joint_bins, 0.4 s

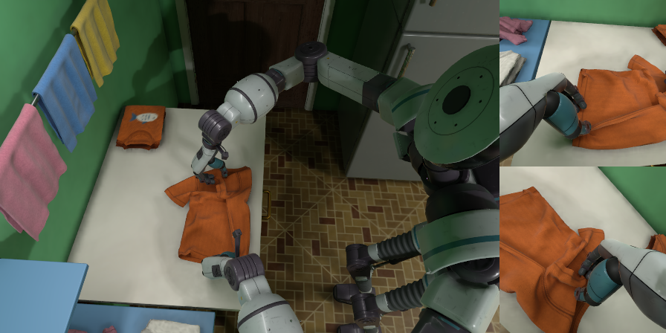R joints 97 54 -78 103 -110 77 -145, 694 -254 829, -41 -10 -91, 88 22 -42, 32, tips 22 32 153, 30 84 155, 6 84 154. L joints 86 51 -75 119 53 -61 94, 639 57 815, -21 -55 -81, -92 -17 35, 31, tips 22 -32 153, 30 -83 154, 5 -84 155. Torso joints 416. Base. Camera 560 520 1963, 1 -59 -81, -100 -4 1

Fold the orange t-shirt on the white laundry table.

131 129 130 130 130 132 128 68 128 128 128 128 128 128 128 128 128 131 129 130 128 133 126 126 68 128 128 128 128 128 128 128 129 127 128 128 128 128
